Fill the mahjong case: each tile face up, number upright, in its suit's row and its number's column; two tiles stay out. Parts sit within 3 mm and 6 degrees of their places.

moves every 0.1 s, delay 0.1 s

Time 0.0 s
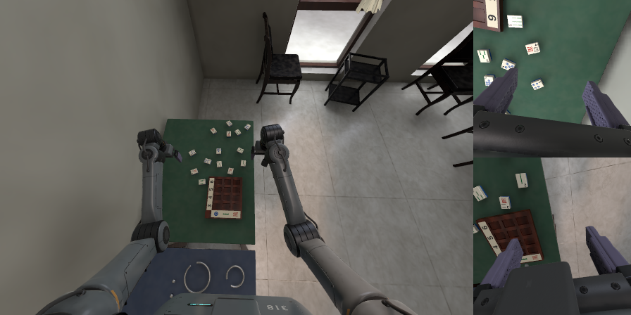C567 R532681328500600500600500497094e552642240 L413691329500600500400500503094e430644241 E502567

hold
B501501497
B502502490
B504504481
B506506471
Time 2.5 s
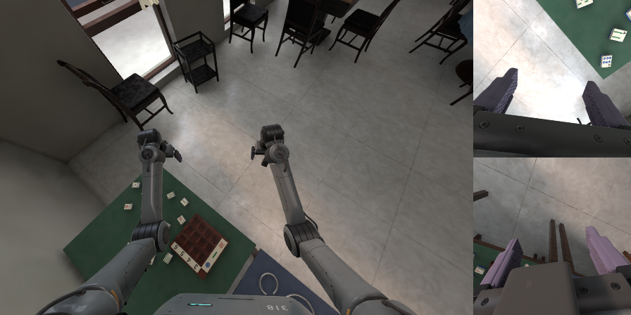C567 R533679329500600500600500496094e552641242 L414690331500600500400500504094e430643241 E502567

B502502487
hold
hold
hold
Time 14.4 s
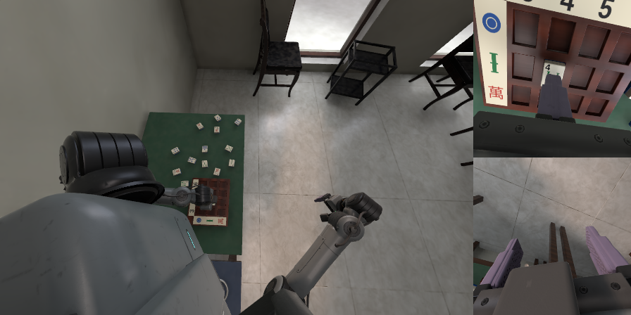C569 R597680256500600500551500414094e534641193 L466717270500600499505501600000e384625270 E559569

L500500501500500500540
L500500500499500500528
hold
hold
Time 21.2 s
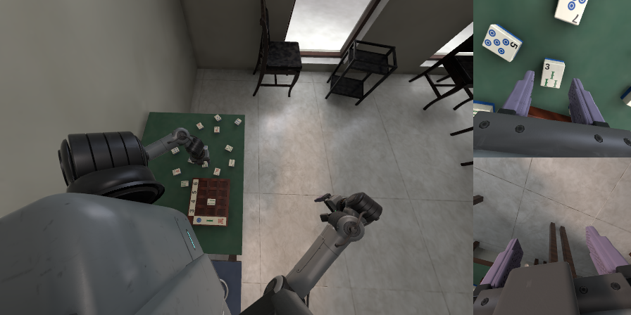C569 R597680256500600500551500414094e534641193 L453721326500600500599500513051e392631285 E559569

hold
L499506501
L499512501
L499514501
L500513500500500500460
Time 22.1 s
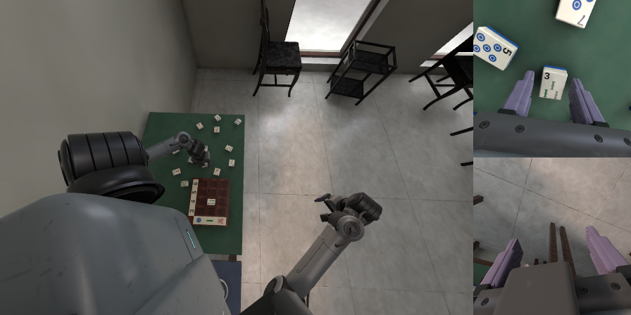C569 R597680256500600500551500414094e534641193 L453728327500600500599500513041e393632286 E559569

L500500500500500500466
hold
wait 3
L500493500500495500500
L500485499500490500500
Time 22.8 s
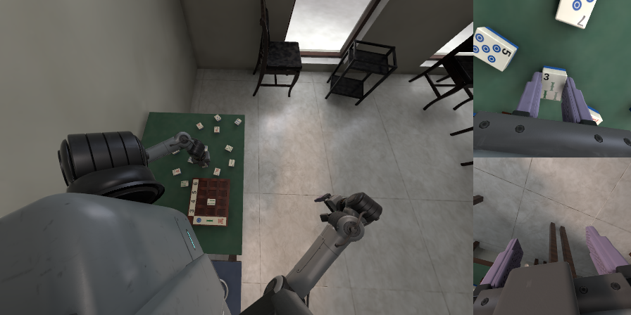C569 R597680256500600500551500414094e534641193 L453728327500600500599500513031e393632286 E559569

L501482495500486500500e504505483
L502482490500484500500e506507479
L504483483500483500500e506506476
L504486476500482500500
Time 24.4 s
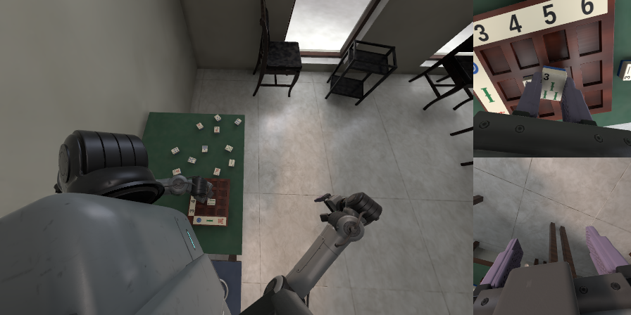C569 R597680256500600500551500414094e534641193 L462716276500600500541500591031e381622267 E559569

L507503465500482500500
L505503469500483500500
L503502477500486500500
L503502486500489500500
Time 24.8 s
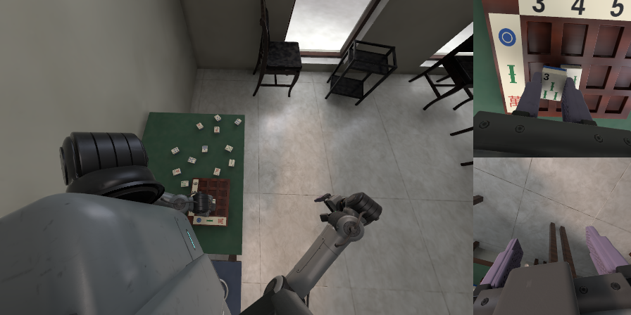C569 R597680256500600500551500414094e534641193 L465717261500600500515500599031e386627280 E559569

L502501493499493500500
hold
L499500500500500500500
L500500501
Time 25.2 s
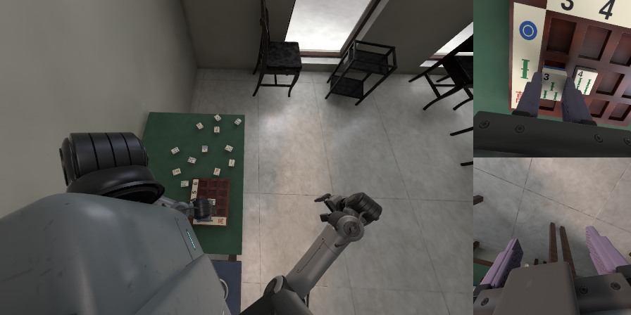C569 R597680256500600500551500414094e534641193 L466718257500600500504500600031e387628279 E559569

hold
hold
L500505500
L500511500
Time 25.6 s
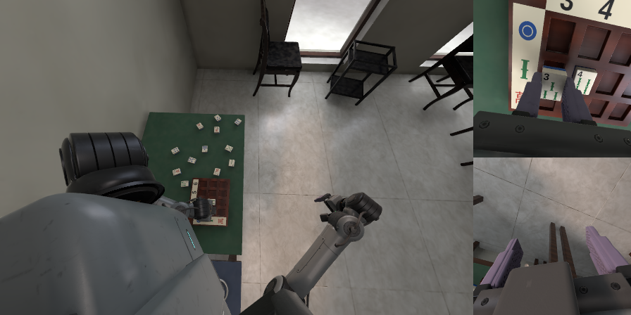C569 R597680256500600500551500414094e534641193 L466718257500600500504500600031e388629279 E559569

L500513500
L500512500
L500509500
L500506500500500500510
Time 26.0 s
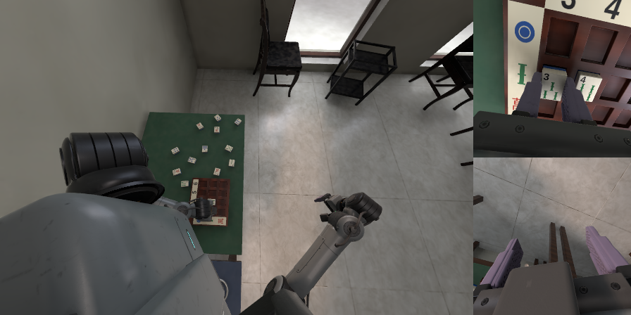C569 R597680256500600500551500414094e534641193 L466723257500600500504500600031e388629275 E559569

L500503500500500500508
hold
hold
hold
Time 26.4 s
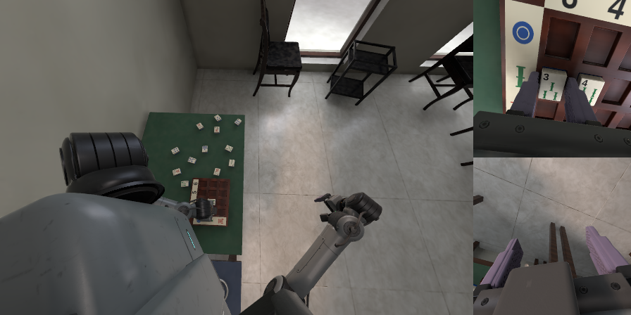C569 R597680256500600500551500414094e534641193 L466724257500600500504500600039e388629274 E559569

hold
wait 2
L500495500
L499490501
L497489505500501500500
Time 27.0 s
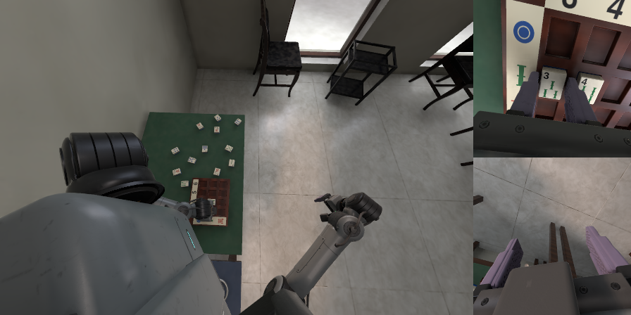C569 R597680256500600500551500414094e534641193 L466723257500600500504500600039e388629275 E559569

L495489511500502500512
L491492521500503500500
L488495531500504500500
L483497540500504500500
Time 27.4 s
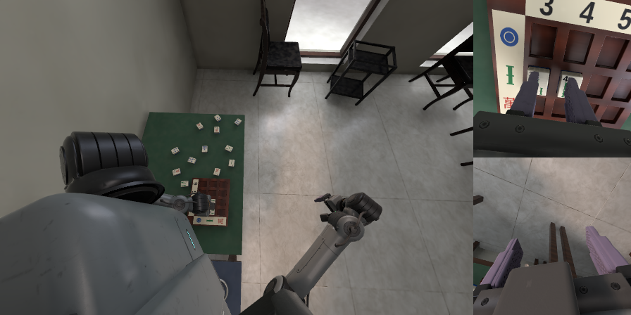C569 R597680256500600500551500414094e534641193 L462719266500600500508500600039e382623272 E559569

L480499546500504500500
L478500549500505500500
L478501549500505500500
L477500550501504500500
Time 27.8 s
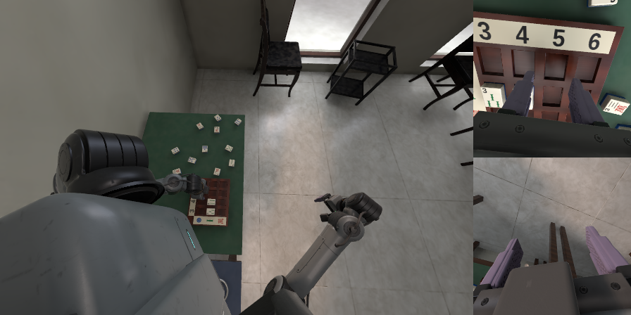C569 R597680256500600500551500414094e534641193 L454718284500600500514500599051e381620256 E559569

L477500549501504500500
L477500549500505500500
L479500549500505500500
L479500549500504501500
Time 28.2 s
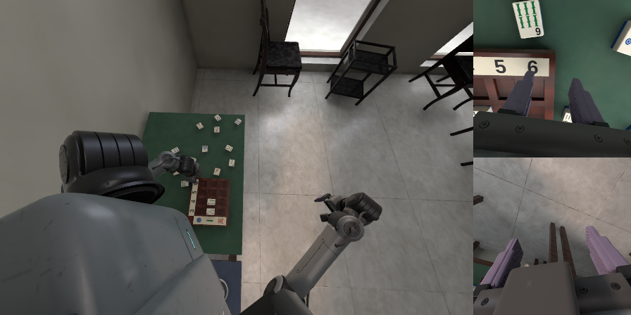C569 R597680256500600500551500414094e534641193 L444719306501600500521500598051e388626253 E559569

L478502548500504501500
L481503543500504500500
L484504537500504500500
L488504527500504500500
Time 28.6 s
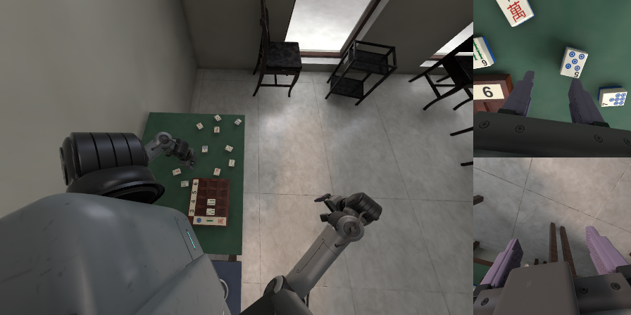C569 R597680256500600500551500414094e534641193 L436720326500600500527500596051e389630267 E559569

L493503518500503500500
L496502508
hold
hold
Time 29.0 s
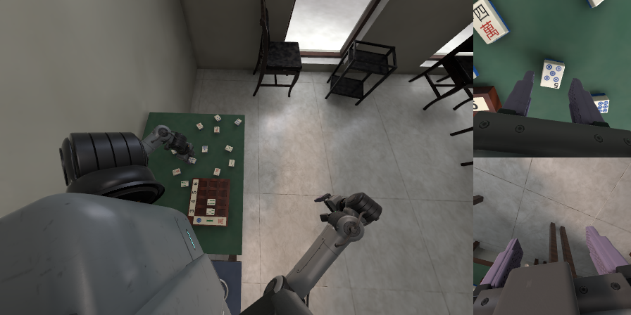C569 R597680256500600500551500414094e534641193 L433721332500600500530500595051e389630274 E559569

hold
L500506499e503503497
L500512499
L500514499
R500500500 L500513501500501500460
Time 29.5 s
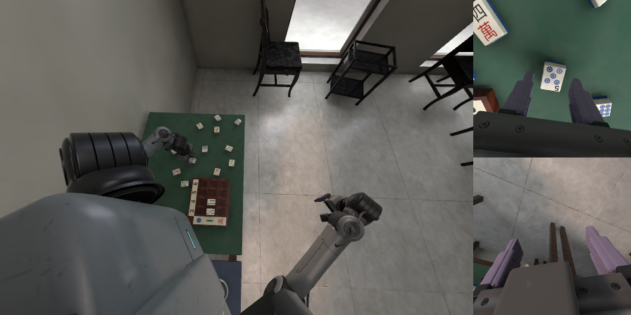C569 R597680256500600500551500414094e534641193 L433723332500600500530500595051e390631274 E559569

L499510501500501500460
L500507500500500500460
hold
hold
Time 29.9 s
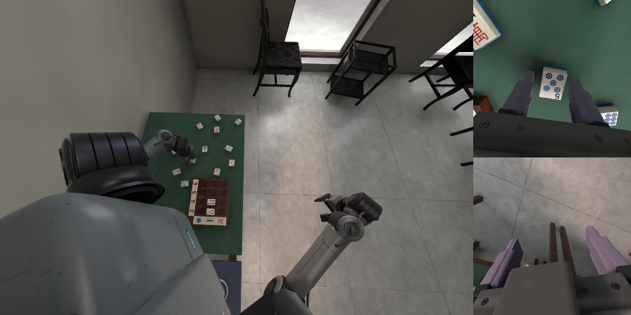C569 R597680256500600500551500414094e534641193 L432728332500600500531500595051e390631274 E559569

L500500500500500500462
hold
hold
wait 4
L500493500500505500500
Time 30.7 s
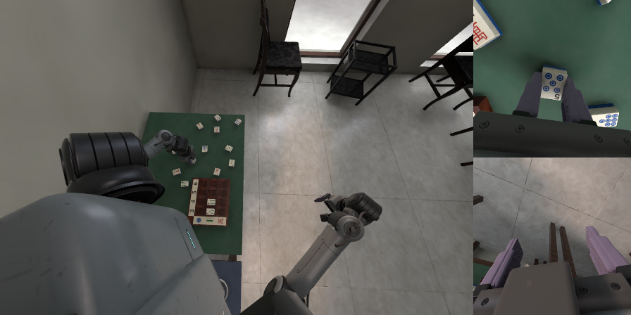C569 R597680256500600500551500414094e534641193 L433728332500600500531500595031e390631274 E559569

L500486499500510500500
L501482496500514500500
L504481490500517500500
L508483480500519500500
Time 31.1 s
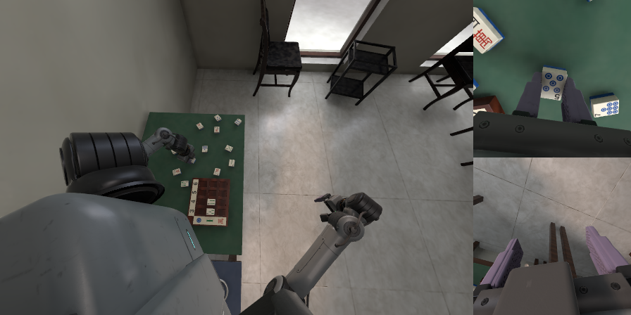C569 R597680256500600500551500414094e534641193 L433723331500600500543500590031e388629275 E559569

L512486471500519500500e490491489
L516490463500519500500e492491484
L518494457500519500500e492490483
L518497455500519500500e491490485
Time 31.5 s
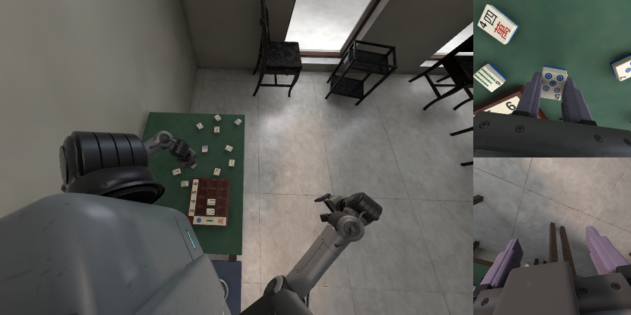C569 R597680256500600500551500414094e534641193 L439716317500600500570500571031e382623270 E559569

L518499455500519500500e491489488
L518501456500519499500e490487494
L518502457500519499500
L516502460500519500500
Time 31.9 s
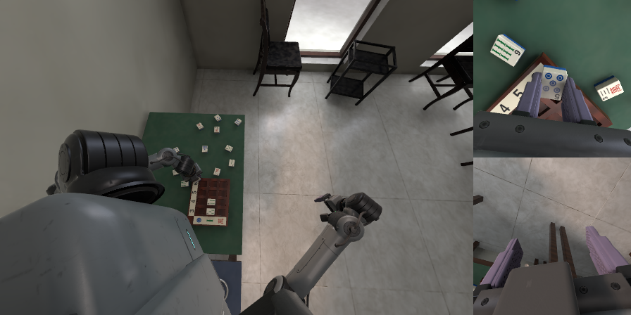C569 R597680256500600500551500414094e534641193 L446716300500600500586500551031e379620267 E559569

L514503466500519500500
L510503476500519500500
L506502485500519500500
L503501492499523500500
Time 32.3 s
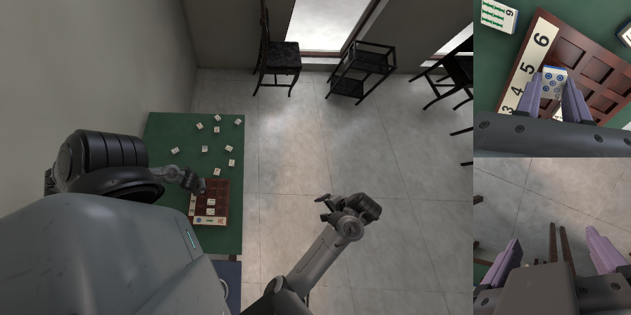C569 R597680256500600500551500414094e534641193 L452717285500600501597500524031e376616276 E559569

L501500498499529500500e503497531
L500500501500536500500
L500500500500541500500e508495542
L500500500500543500500
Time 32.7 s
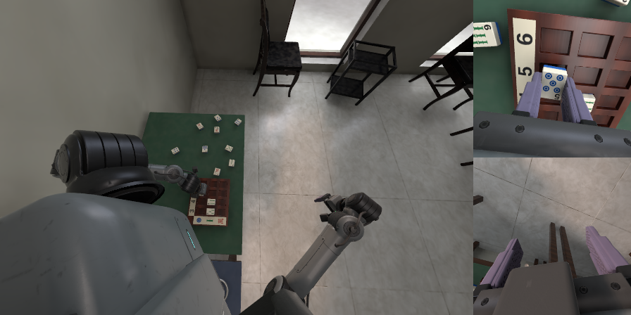C569 R597680256500600500551500414094e534641193 L452718283500600501596501472031e379615296 E559569

L500500500499543500500
L500500501499543500500e513495534
L500500500500543500500
L500500499500543500500
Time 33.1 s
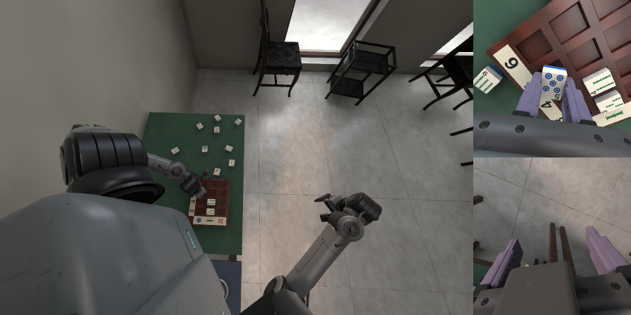C569 R597680256500600500551500414094e534641193 L452718283500600500565500424031e383613308 E559569

L500500500499542500500e513496523
L500500500499535500500
L500500499500526500500
L500499500500514500500
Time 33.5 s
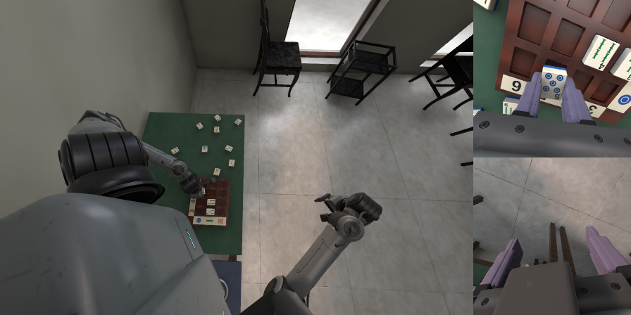C569 R597680256500600500551500414094e534641193 L452717283500600500509500400031e389611318 E559569

L500499500500505500500
L500500500
hold
L501501500
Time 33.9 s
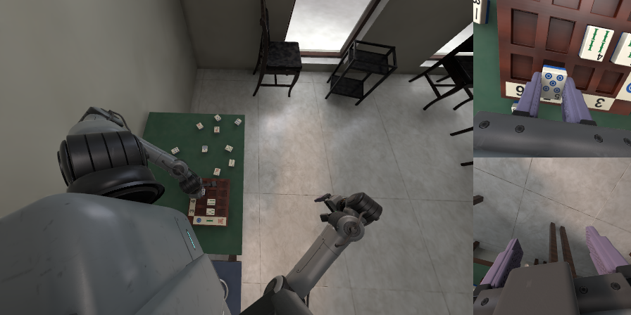C569 R597680256500600500551500414094e534641193 L452717283500600500496500400031e390610320 E559569

L500506500
L500511500
L500512500
L500511500
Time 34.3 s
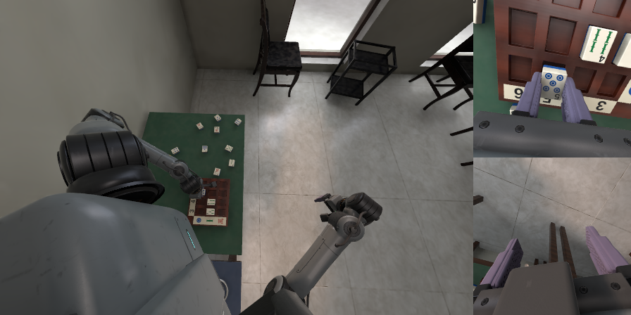C569 R597680256500600500551500414094e534641193 L452720283500600500496500400031e391612319 E559569

L500508499
L500506500500500500510
L500503500500500500508
hold
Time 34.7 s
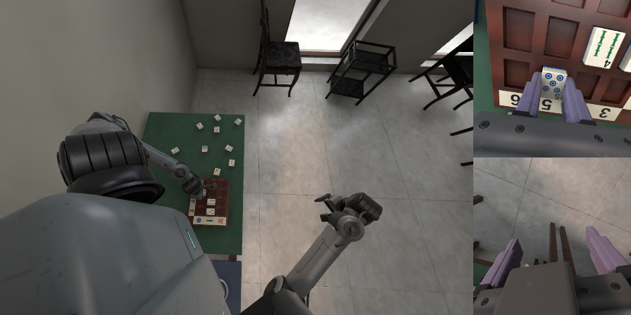C569 R597680256500600500551500414094e534641193 L452724283500600500496500400031e391614318 E559569

hold
hold
hold
hold
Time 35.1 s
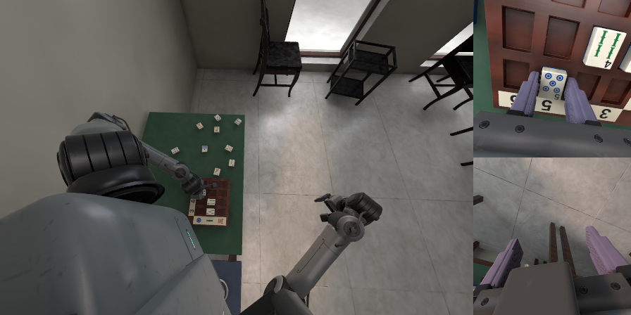C569 R597680256500600500551500414094e534641193 L452724283500600500496500400039e391614318 E559569

hold
L500495501
L500490501500499500500
L499489506500495500500
L498490512500490500512e495491502
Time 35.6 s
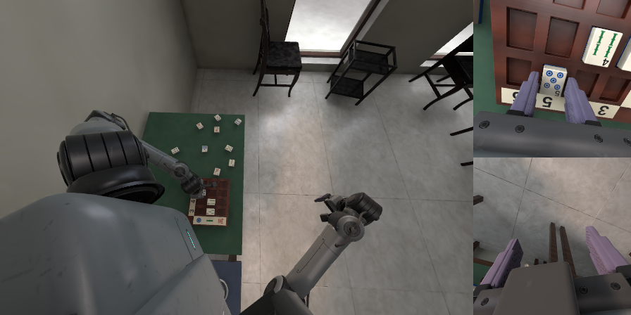C569 R597680256500600500551500414094e534641193 L452721283500600500498500400039e391613319 E559569

L497492521500486500500
L496495531500483500500
L496498542500481500500
L495499548500481500500
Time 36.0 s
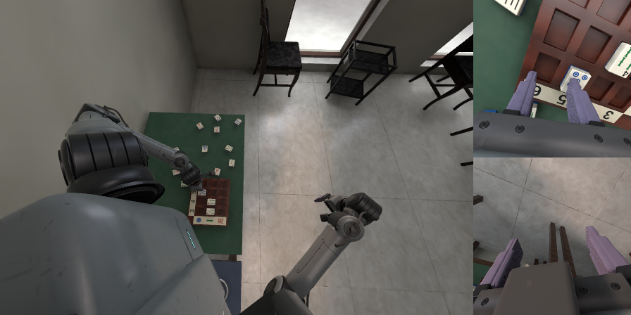C569 R597680256500600500551500414094e534641193 L451718294500600500520500402050e389608322 E559569

L494500550500481500500
L493500550500481500500e502485512
L494500550500481500500e502487510
L494500550500481500500e503489509
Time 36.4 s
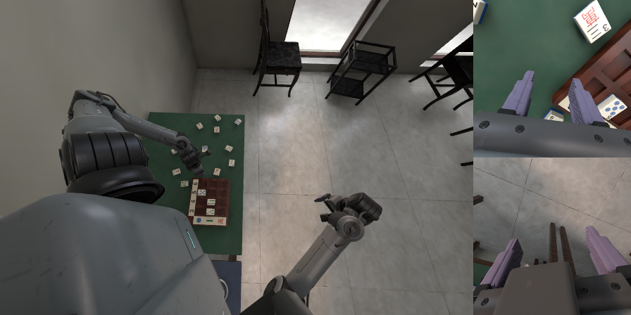C569 R597680256500600500551500414094e534641193 L448718316500600500548500412051e390600328 E559569

L494500550500481500500
L494500550500481500500
L494500550500482500500
L495500550500482500500
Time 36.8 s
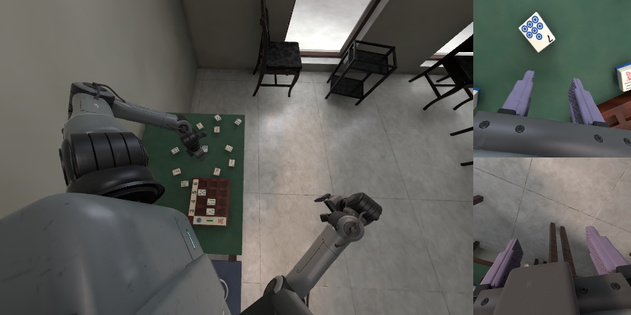C569 R597680256500600500551500414094e534641193 L446718341500600499574499432051e392596332 E559569

L495500550501481500500
L494500549501481501500
L494500549500481501500
L495500550500481500500
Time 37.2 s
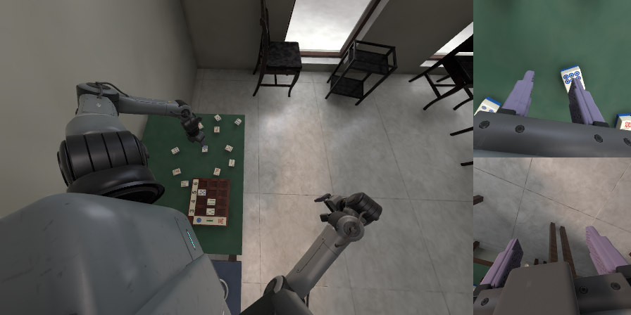C569 R597680256500600500551500414094e534641193 L443718361500600500588500453051e395598333 E559569

L494501550500481500500
L494502549500482500500
L495503545501482500500
L495504538501481500500
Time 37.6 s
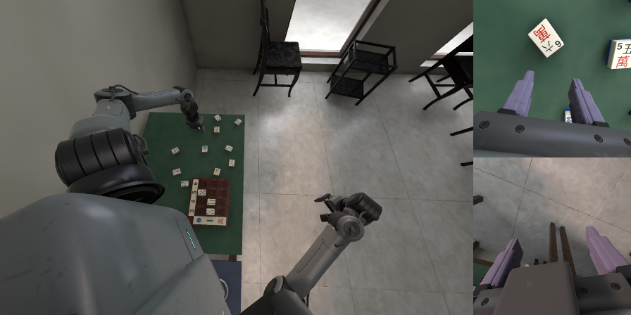C569 R597680256500600500551500414094e534641193 L441719385501600500599499484051e406606336 E559569

L496505527500481501500
L497503518500480501500
L499502509501473500500
L499501502501465500500e501510494
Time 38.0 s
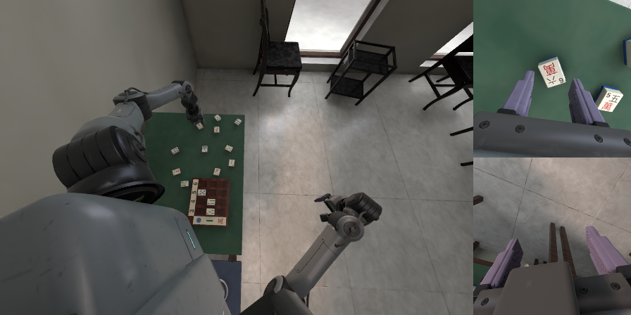C569 R597680256500600500551500414094e534641193 L440720393500600500599500512051e413610338 E559569

L498500500500465501500
L499500500500470500500
L501500501500482500500
hold
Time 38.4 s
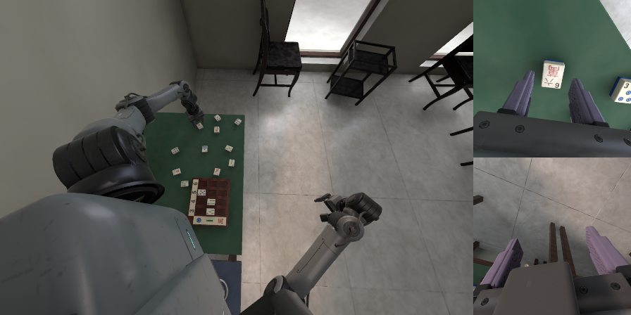C569 R597680256500600500551500414094e534641193 L440721394500600500582500557051e414614335 E559569

hold
hold
L500505501
L500511500
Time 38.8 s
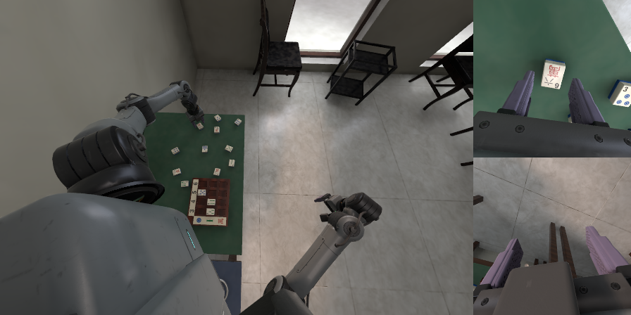C569 R597680256500600500551500414094e534641193 L440722394500600500581500558051e415614335 E559569

L501514499
L500513500501500500460
L500510500500500500460
L500507501500500500460
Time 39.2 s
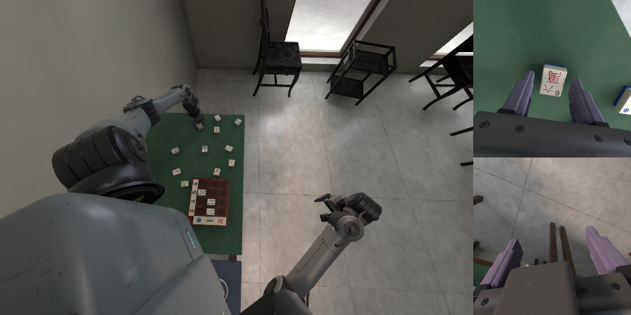C569 R597680256500600500551500414094e534641193 L440727393500600500581500558045e419617335 E559569

L500503501500500500460
L499501500500500500468
hold
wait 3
L499494499500505500500
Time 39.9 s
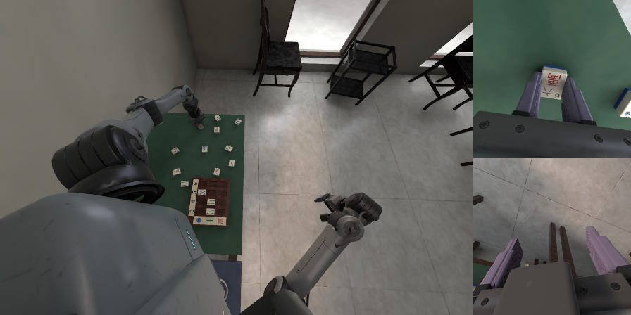C569 R597680256500600500551500414094e534641193 L440728394500600500581500558031e420617335 E559569

L500487498500511500500
L502482495500515500500
L505481489500517500500
L509482478500518500500
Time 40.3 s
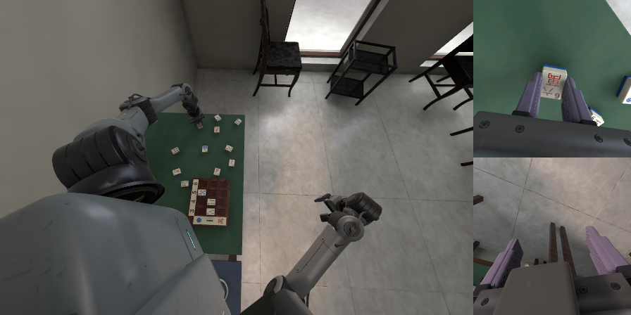C569 R597680256500600500551500414094e534641193 L441722392500600500590500543031e412612335 E559569

L514485468500519500500e473489493
L518490458499519500500e476492490
L520494452499519500500
L521497450500519500500
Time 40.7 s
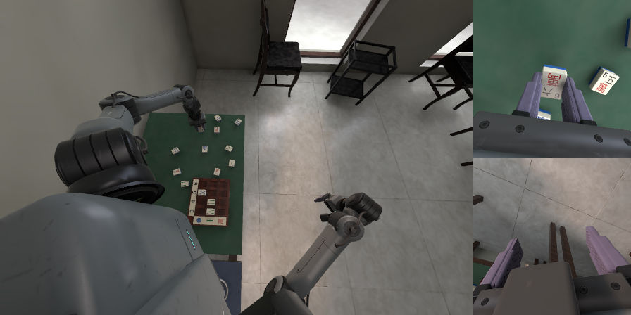C569 R597680256500600500551500414094e534641193 L447716377500600500599500516031e401608332 E559569

L522499450500519499500
L522500450499519499500
L522500451499519500500
L521500451500519500500e499509493
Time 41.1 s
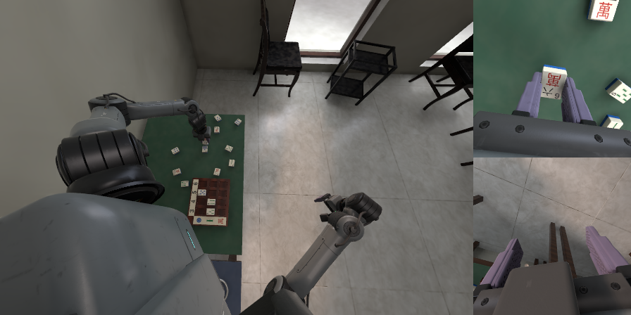C569 R597680256500600500551500414094e534641193 L455716357500600500600500490031e398607330 E559569

L521501450500519500500
L521501449499519500500
L522500451500519500500
L522500451500519500500
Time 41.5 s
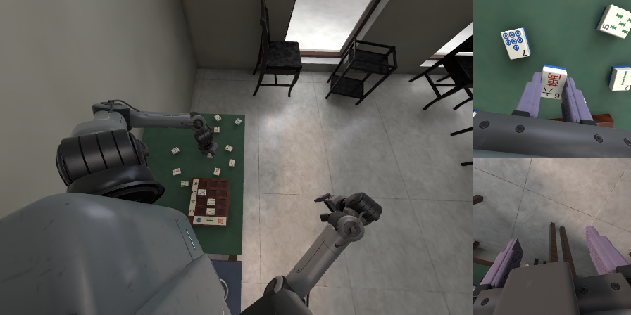C569 R597680256500600500551500414094e534641193 L464716335500600500592500462031e398611327 E559569

L522500450499518500500
L521501450499518500500e513523486
L521501451500519500500e514525484
L519502455500519500500
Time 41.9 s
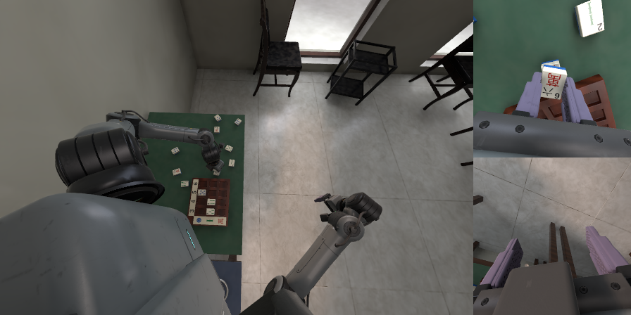C569 R597680256500600500551500414094e534641193 L475716310500600500575500434031e405623321 E559569

L517503463500519500500
L512503473499519500500
L507502482499520500500
L503501492500527500500
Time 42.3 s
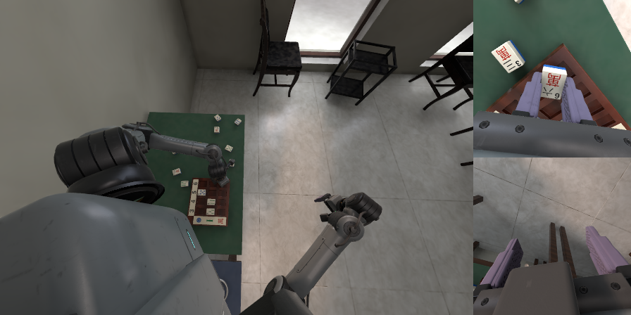C569 R597680256500600500551500414094e534641193 L481717296500600500556500417031e410628318 E559569

L501500498500534500500
L500500501500535500500
L500500501500530500500e503495509
L500500500499517500500
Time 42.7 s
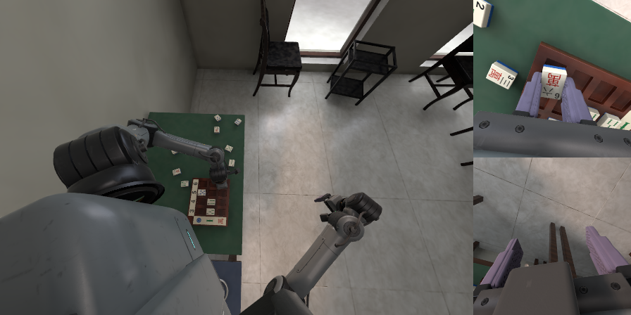C569 R597680256500600500551500414094e534641193 L482717294500600500506500400031e414627323 E559569

L500500499499506500500
L500500500500501500500
hold
hold
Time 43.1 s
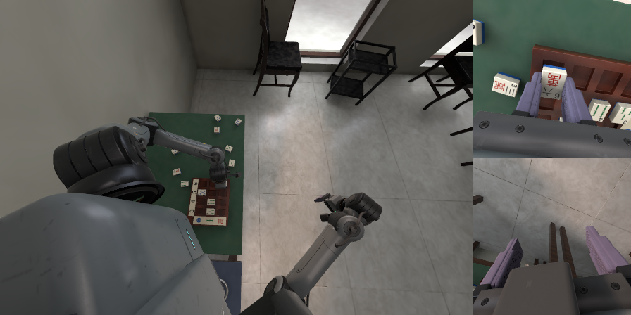C569 R597680256500600500551500414094e534641193 L482717294500600500496500400031e414626323 E559569

L499505500
L499511500
L499512500
L500511500
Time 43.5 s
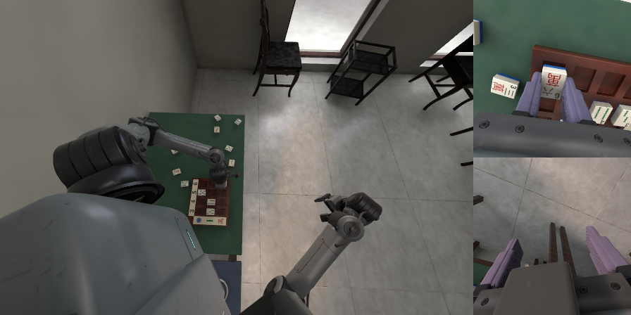C569 R597680256500600500551500414094e534641193 L482720294500600500496500400031e414627323 E559569

L500508501
L500506500500500500510
L500503500500500500508
hold
